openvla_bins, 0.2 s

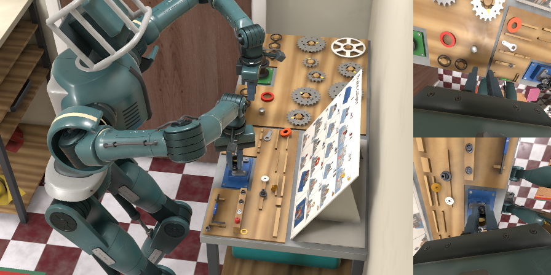R 79 76 1948, 5 77 63, -99 13 -8, 15. L 138 -135 2107, 5 74 67, -18 66 -72, 21. Base. Camera 1428, -5 -74 -67

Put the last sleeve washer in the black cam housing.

128 128 128 128 128 128 60 128 128 128 128 128 128 49 128 128 128
